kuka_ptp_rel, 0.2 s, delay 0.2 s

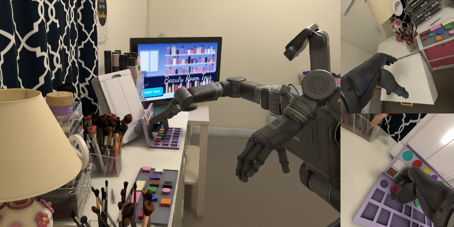R joints 95 85 -86 105 59 -57 49, 525 -486 31, 4 -2 -100, 94 -33 4, 18, tips 15 24 125, 15 70 126, 7 43 74, -10 40 66, -22 40 58. L joints 114 74 -66 124 84 -93 48, 444 306 228, 0 0 -100, -100 0 0, 96, tips 15 12 123, 21 -106 124, 4 -106 125, -13 -107 122, -28 -104 102. Torso joints 146. Camera 837 956 568, -24 -93 -28, -97 24 3

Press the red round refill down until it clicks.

R: PTP_REL {A1 0.13, A2 -0.12, A3 0.46, A4 -0.45, A5 3.58, A6 -3.09, A7 -1.78}
R: GRIP(18.6)
R: SET_little({little_x -0.4, little_y -1.1, little_z 0.7})
